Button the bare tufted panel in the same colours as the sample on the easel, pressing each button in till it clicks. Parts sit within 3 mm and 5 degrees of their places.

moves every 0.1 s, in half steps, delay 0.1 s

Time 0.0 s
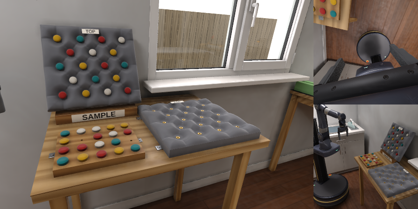C522 R440526310500600499578499438110e392445244

hold
B501499501
B504496503
R502500499 B507491505
B511486508
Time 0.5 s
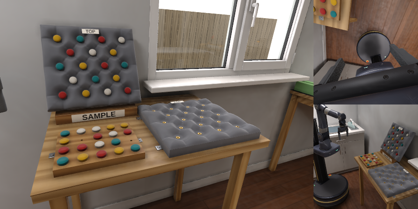C522 R441526310500600499578499438110e393445244

B515482511
B519479514
B522475516
B525471519
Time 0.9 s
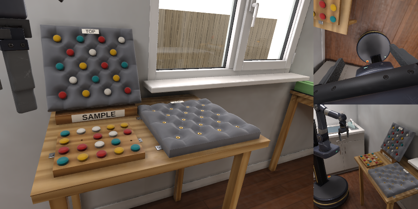C522 R449526313500600499581499441110e402445245

B528467520
B532463523
B535460525
B537458527
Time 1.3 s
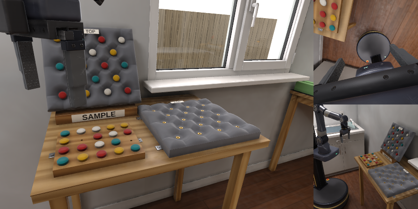C522 R463526318500600499584499446110e420445247

B539455529
B541453530
B544450532
B545450532
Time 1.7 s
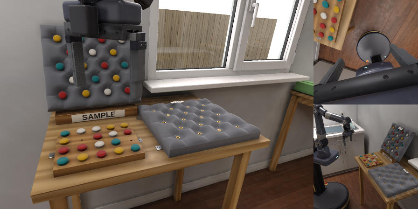C522 R484526328500600499589499455110e450445254

B547448534
B548447534
B549445535
B548445535
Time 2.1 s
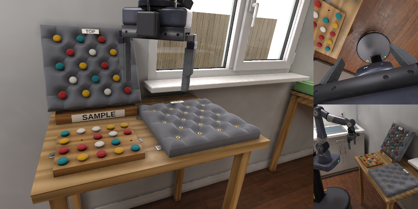C522 R504526341501600499594499465110e479445264

B548446535
B548446535
B549446535
B547447534
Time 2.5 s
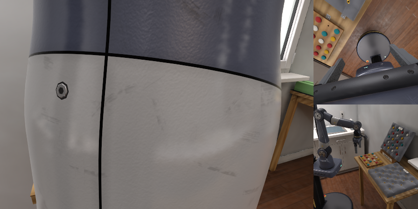C522 R523526357501600499597499475110e506445277

B545449533
B544450532
B543451531
B541454530
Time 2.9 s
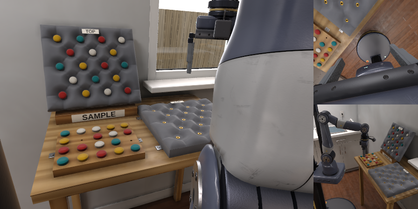C522 R538526370501600499599499484110e524445288

B539456528
B537458526
B534461525
B530465522
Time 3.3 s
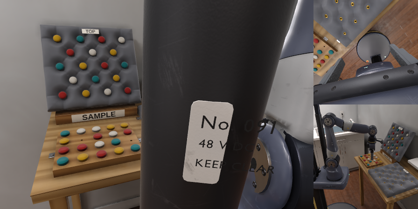C522 R552526387501600499600499493110e549445305

B527469520
B524472518
B520476515
B517480512
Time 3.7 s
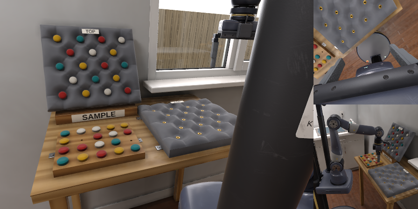C522 R559526397501600499600499498110e561445315

B514484510
B511488508
B506493505
hold
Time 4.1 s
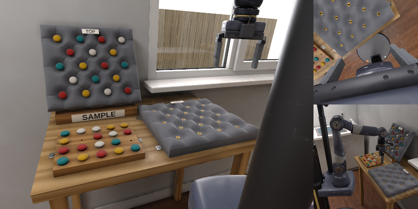C522 R562526402501600499600499501110e566445320

hold
hold
hold
hold
R484502505500498500460
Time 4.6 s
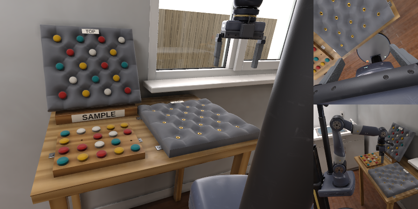C522 R562526401501600499600499501110e566445320

R463504511500496500460
R442510516500494500460
R426516519500492500460
R412524519501490502460
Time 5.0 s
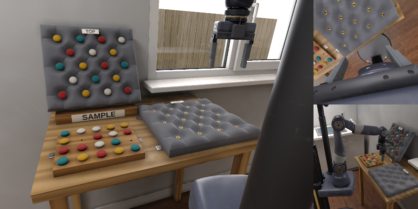C522 R554527403501600499600499504087e565445323

R405532520501490502463
R405538517498490501500
R404542515498490501500
R407546513501490502500
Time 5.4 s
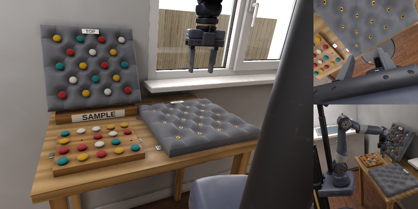C522 R534534408501600499599499511051e560447333

R410550511501490502500
R412554509501488502500
R412556509501488502500
R415558507500490503500
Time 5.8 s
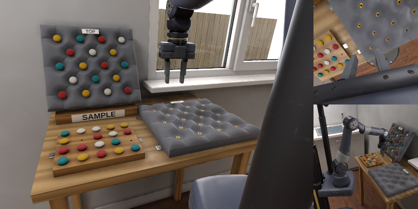C522 R511547411501600500598499520041e547453346

R416562506500490503500
R418564505501490502500
R421566505501490502500
R424568505501490502500
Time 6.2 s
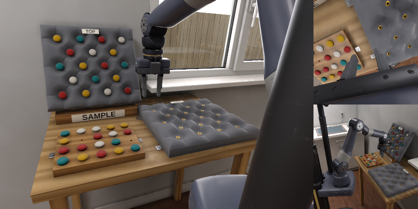C522 R494559412501600500596499527041e538458353

R425568504501490502500
R431564502501490502500
R441558502500490503500
R458544501
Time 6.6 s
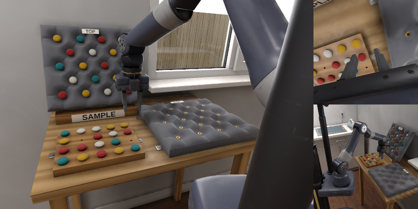C522 R476576413501600500594499535041e522472361

R474526502501496502500
R487510500
hold
hold
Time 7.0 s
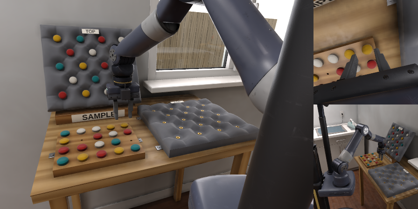C522 R471581414500600500593500538041e519475363

hold
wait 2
R503496498
hold
hold
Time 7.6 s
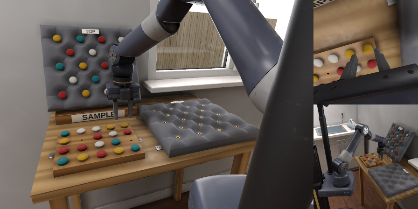C522 R471581414500600500593500538041e520474362

hold
R507514500
R507528500
R507534500
R507530500
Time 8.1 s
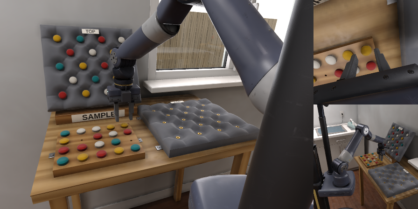C522 R472584414500600500593500538041e519476363

R504522499
R502512499
hold
hold
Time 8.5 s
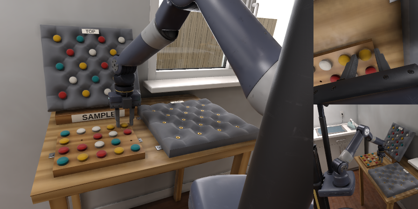C522 R472589414500600500593500538041e518478365

R502498499500500500480
hold
hold
hold
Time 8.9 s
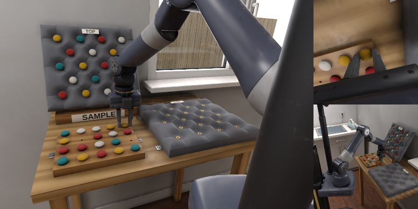C522 R472589414500600500593500538029e518478365

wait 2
R502496499
R502484499
R502470499
R502454499
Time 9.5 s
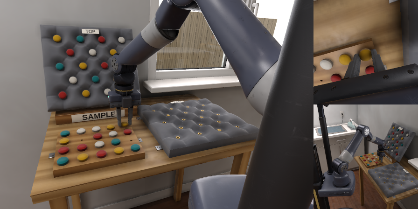C522 R472586414500600500593500538028e519476364

R504444502
R515450513
R526462531
R539474551
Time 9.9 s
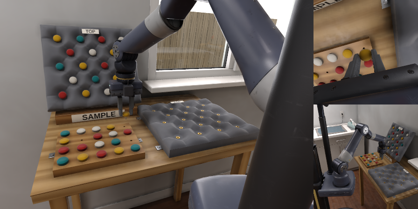C522 R475576417500600500593500538028e523473363

R548482564
R555492569
R556498570
R557500575
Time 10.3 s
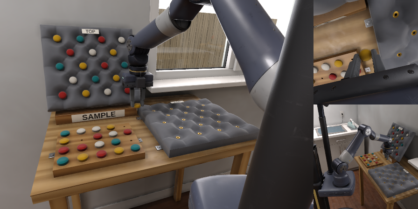C522 R486574432500600499593500538028e528475370

R556498573
R554498567
R548498559
R534498545
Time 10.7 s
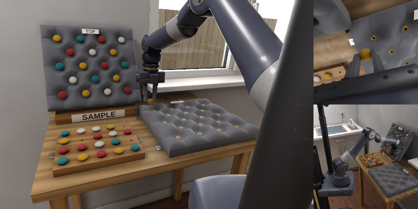C522 R497574447500600499593501538028e533481379

R522498526
R510498510
hold
R502498499
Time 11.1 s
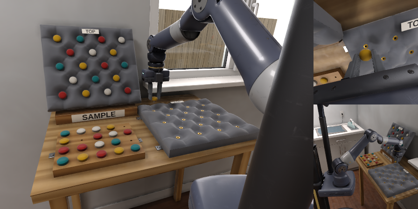C522 R500574451500600500593500538028e534483381

hold
R503502498
R502520496
R501540494
R501544494
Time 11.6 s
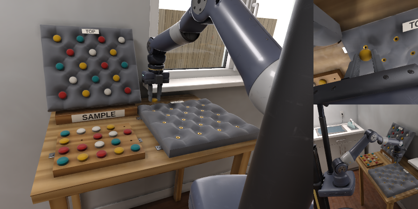C522 R500579451500600500593500538028e533484382

R502534496
R503520498
R502512499
hold
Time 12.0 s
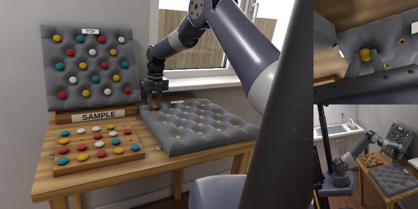C522 R500585451500600500593500538028e532486383

R502500499
R503498498
hold
R503498498500500500510
R502498499500500500506
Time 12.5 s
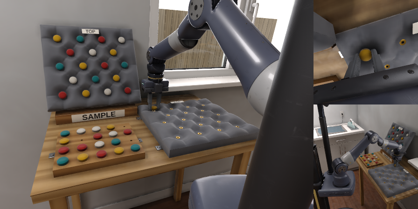C522 R500585451500600500593500538030e532487383

hold
hold
R504498499
R504494499
R504490499502500499466
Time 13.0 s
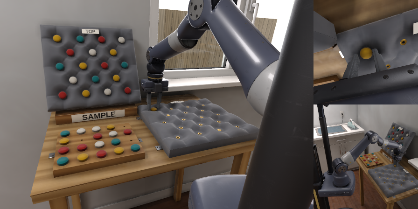C522 R499585451500600499593500538034e532487383

hold
hold
hold
hold
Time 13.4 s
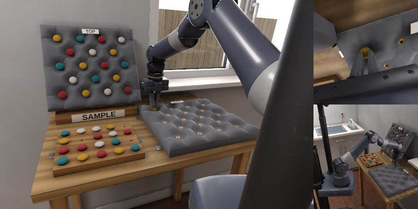C522 R500584451500600500593500538003e532486383

hold
hold
R503504498
R503512498
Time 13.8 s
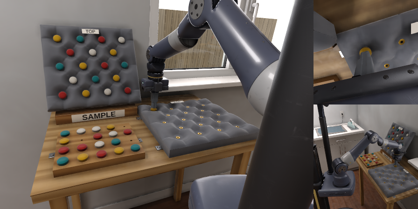C522 R500584451500600500593500538000e532486383

R502514499
R502512499
R500512497
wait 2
R500492497
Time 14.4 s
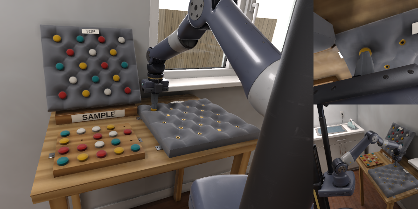C522 R500585451500600500593500538000e532487383

R501474494498500501540
R497464477501500502540
R495470454501500502540
R490480427500500500534
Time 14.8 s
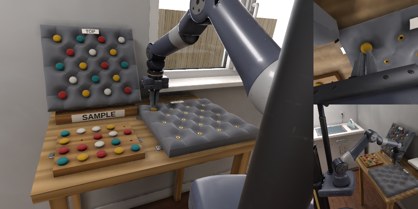C522 R499581448500600500593500538012e533484381

R486490412
R485494404
R484496397
R484498397
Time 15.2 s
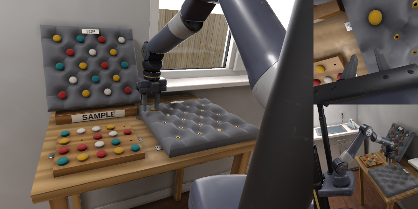C522 R495579426500600500593500538041e532470367

R484498397
R484498397
R485498398
R484502397
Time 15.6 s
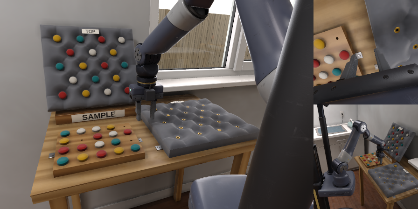C522 R491579403500600501593500538041e531462355

R484506399
R484510407
R487514417
R492514436
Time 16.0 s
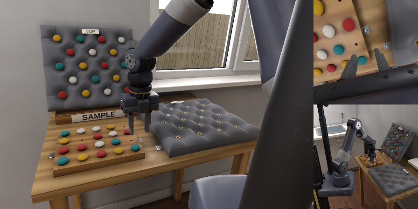C522 R487581383500600501593500538041e530459345

R495510461
R498504481
hold
hold
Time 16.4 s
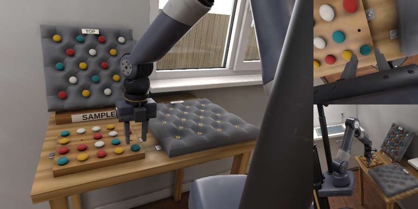C522 R486583377500600500593500538041e529458344

hold
hold
hold
R501500502
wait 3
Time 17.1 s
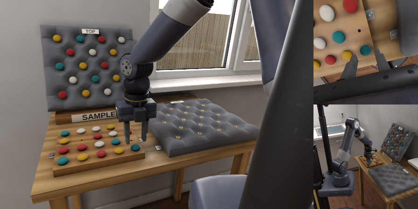C522 R486583378500600500593500538041e529458344

R502518499
R502536499
R502532499
R502516499
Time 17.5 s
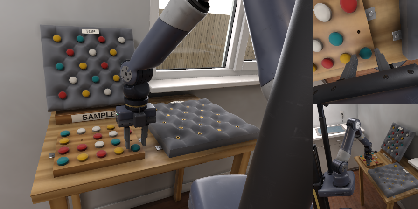C522 R486588378500600500593500538041e526460345

R502506499
hold
hold
R503498500500500500480
hold
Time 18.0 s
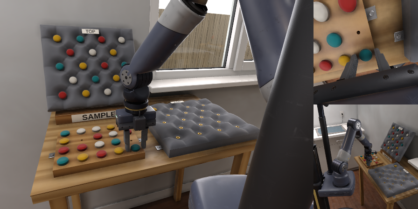C522 R486589378500600500593500538041e525461347

hold
hold
R502496499
R502486499500500500492
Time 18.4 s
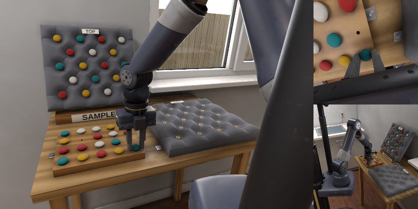C522 R486589378500600500593500538028e525461346

R502472499
R502454499
R504444502
R510450520
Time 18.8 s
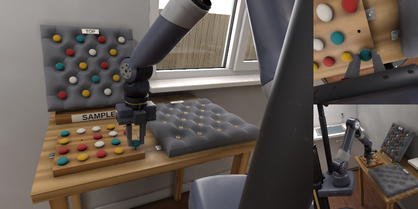C522 R486583378500600500593500538028e528459344

R520464543
R528476567
R537486585
R541494594
